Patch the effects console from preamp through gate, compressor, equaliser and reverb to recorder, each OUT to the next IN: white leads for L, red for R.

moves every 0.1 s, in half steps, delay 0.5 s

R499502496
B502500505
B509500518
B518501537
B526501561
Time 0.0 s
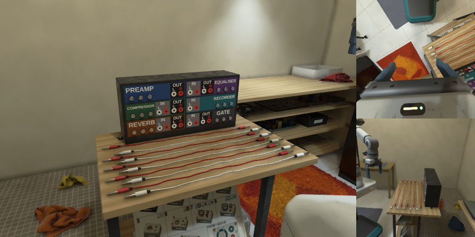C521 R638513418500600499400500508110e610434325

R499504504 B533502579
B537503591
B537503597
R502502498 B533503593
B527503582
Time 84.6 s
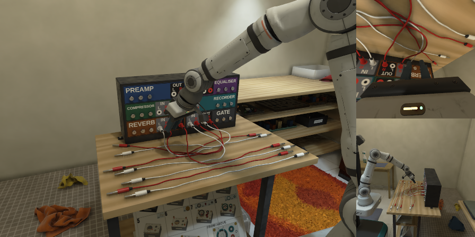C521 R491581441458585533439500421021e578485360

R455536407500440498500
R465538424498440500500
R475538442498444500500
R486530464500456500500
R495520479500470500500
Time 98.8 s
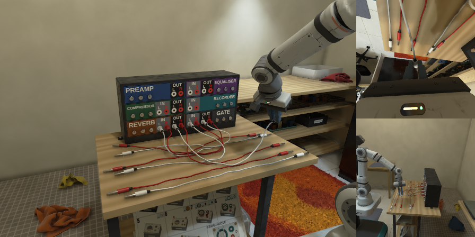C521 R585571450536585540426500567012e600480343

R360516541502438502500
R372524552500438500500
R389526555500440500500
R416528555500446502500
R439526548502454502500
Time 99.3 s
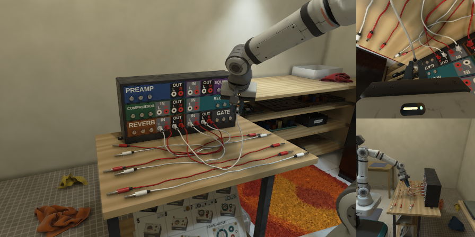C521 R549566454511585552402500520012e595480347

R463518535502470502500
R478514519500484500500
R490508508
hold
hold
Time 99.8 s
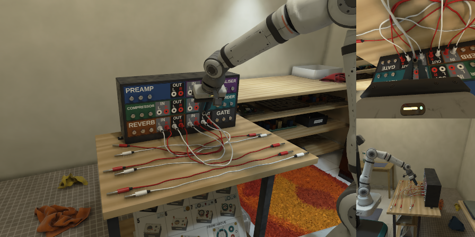C521 R523572467485585551404500471012e585484362

hold
hold
hold
hold
R499502496
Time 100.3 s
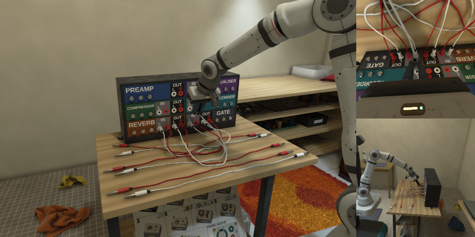C521 R520573471481585550406500465012e583485365

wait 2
R501500496
hold
R498500500
R495500505
R493500508
R495500507
R495500507
R496500509
R495500507
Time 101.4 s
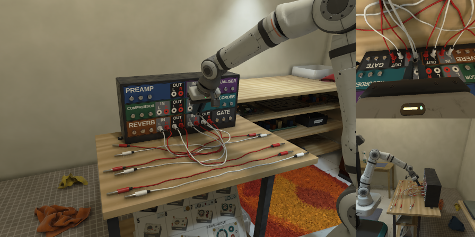C521 R520574471481585550407500465012e582485366

R497500507
R497500507
R497500505
R498500500
hold
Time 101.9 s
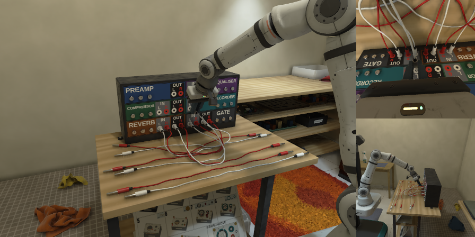C521 R518574474481585550406500465012e581486368

hold
R497500505
R494500511
R492500518
R492500518
R492502520
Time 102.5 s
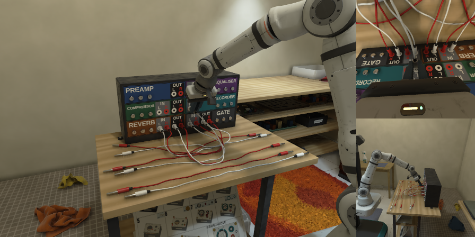C521 R518574476481585550406500465012e580487369

R490502521
R489502525
R491502523
R493502516
hold
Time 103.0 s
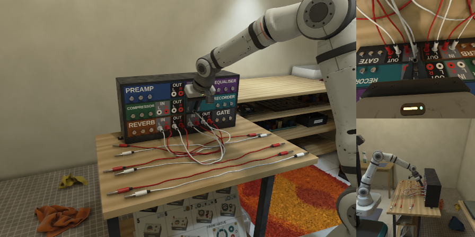C521 R517574479482585549406500465012e578488372

hold
R497502507
R500500498505500503510
R501500496
hold
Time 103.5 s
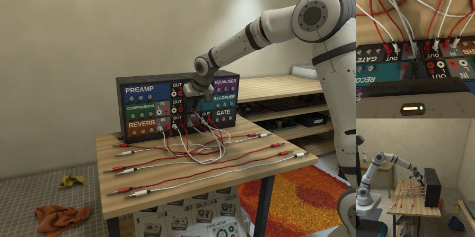C521 R516574481482586548406500465012e577490375

hold
R501500496
R504492489
R512480479
R535464464500506500500
R560454454500516500500
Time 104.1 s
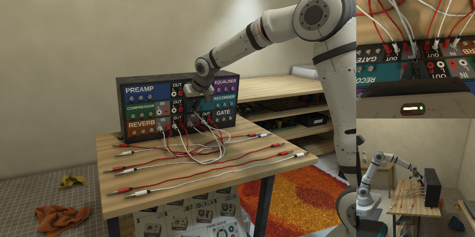C521 R516574481481585550406500465022e578489374

R590460452500534500500
R613474455500548500500
R626492458500556500500
R631504461500560500500
R629516464500560498500
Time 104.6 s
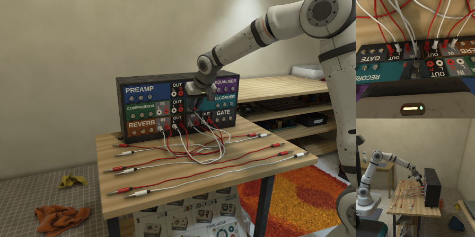C521 R520569477482585550406500467022e583485366

R630524466500560498500
R628532466500560500500
R628540466498560500500
R622552467498560500500
R614564469500562498500
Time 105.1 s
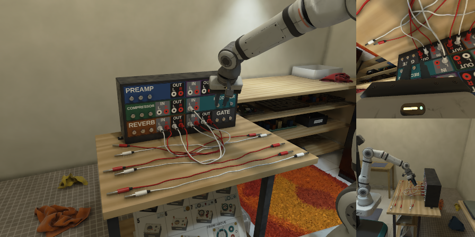C521 R550565467505584553401499510022e594481353

R598574470500562498500
R580580474500560500500
R557576479500558500500
R535566484500556500500
R518546488500544500500
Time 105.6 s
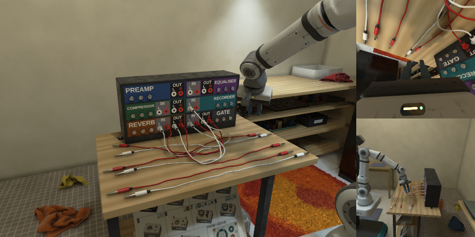C521 R581574459530585544419499558022e597481351

R508530492500528500500
R503514495500514500500
hold
hold
R502500498500500500500
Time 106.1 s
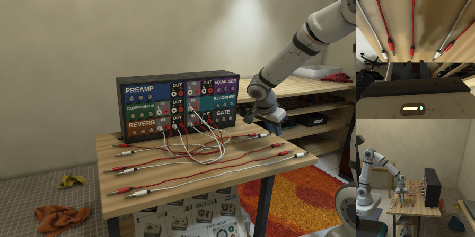C521 R596592454548585523457499590022e593484365

hold
hold
hold
hold
hold
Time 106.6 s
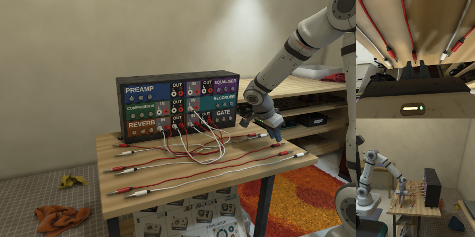C521 R597595453550585519466499594022e592484368

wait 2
R502510498
R503522495
R503532495498500500500
R501530496
R500522498
R500512498
R502506498
R502502498
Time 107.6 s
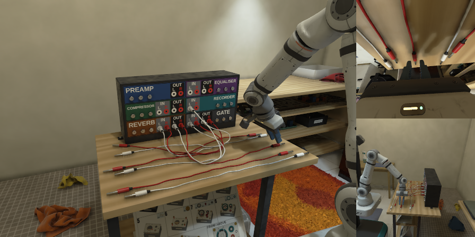C521 R597598453550585518466500594022e591485370

hold
R502500498502500500478
hold
R500502498500500500500
R500502498
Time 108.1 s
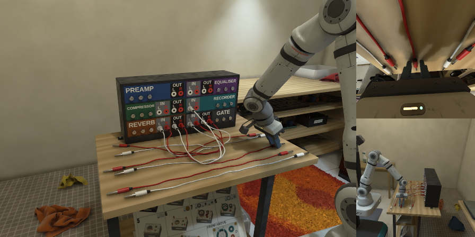C521 R597602453550585518466500594022e591486372

hold
hold
hold
hold
R500490498
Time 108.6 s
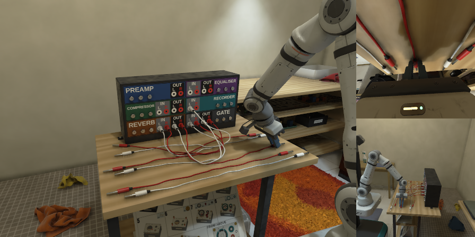C521 R597602453550585518466500594012e591486372

R500472498500496500500
R496442499500484500500
R489416498500470500500
R471396500502454500500
R451390500502446500500
R424400500500442500500
R404420501500440500500
R387446500500440500500
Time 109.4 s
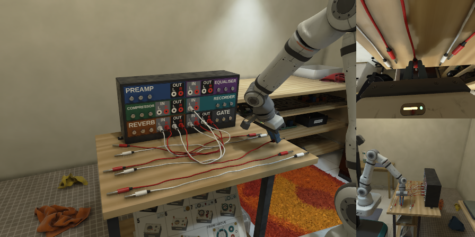C521 R596592453548585523456500590012e593483363

R377464500500440500500
R373482507500440500500
R370494516500440500500
R373508530500440502500
R378516543500440502500
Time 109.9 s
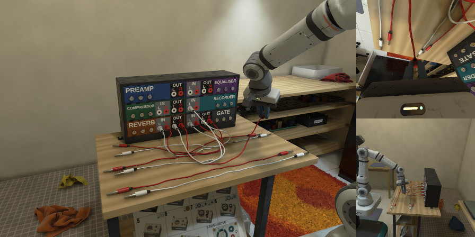C521 R576569454531585543418500557012e598480346

R393524552500440502500
R410528557500440500500
R432526554502446500500
R451522548502454502500
R468516534500470502500
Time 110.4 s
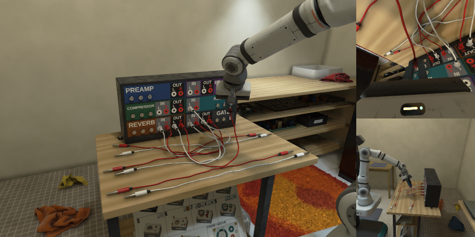C521 R545568460505585553400500509012e593481351

R484512520500486500500
R492506508
R496504501500498500500
hold
hold
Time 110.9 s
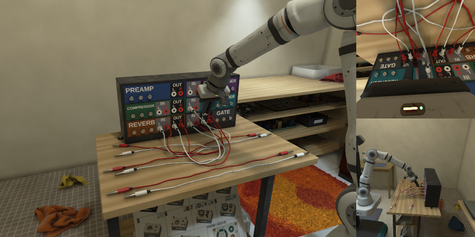C521 R528573472482585550406500467012e586484364

R501500496
hold
hold
hold
R500500498502500500500
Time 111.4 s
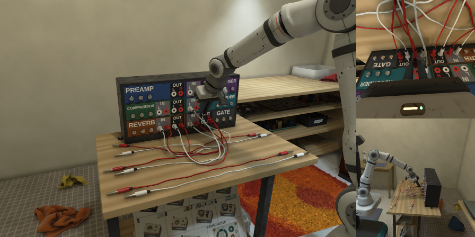C521 R527574474481585549407500464012e585485366

R497500503
R495500507502502502500
R496500509
R496500509
R495500507
R495500507
R497500507
R498500509502500500500
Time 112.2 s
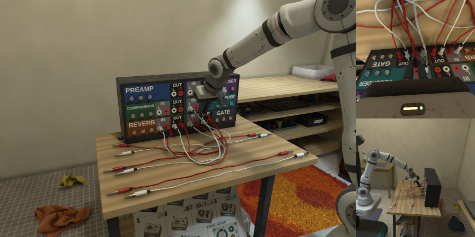C521 R526574476481584550406500465012e584485367

hold
hold
hold
R497500505
R495500513
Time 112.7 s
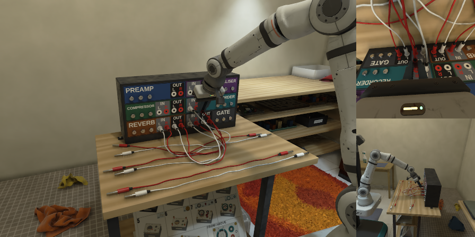C521 R525574478481584550406500465012e583486369

R494500518500500500500
R494498520
R493498522
R491500526
R490500529
R490500529
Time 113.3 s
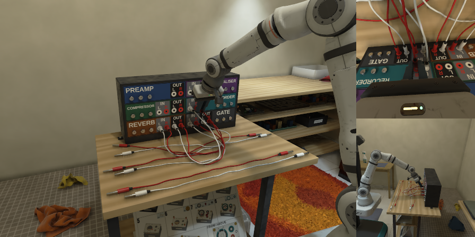C521 R524574480481584550406500465012e582487371

R493500522
R494500520
hold
hold
R498500509
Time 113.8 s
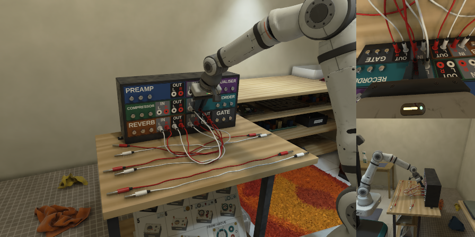C521 R523574484482585549406500465012e580489375

R500500500507500503510
R502498498
hold
R501500496
R501498494
R501490487
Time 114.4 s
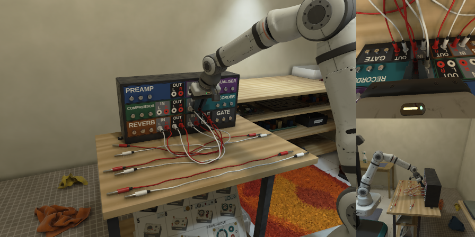C521 R523574484482585549406500465012e580488374

R501478475
R490466453500494500500
R472458430500484500500
R442460414500466500500
R419474409500452498500
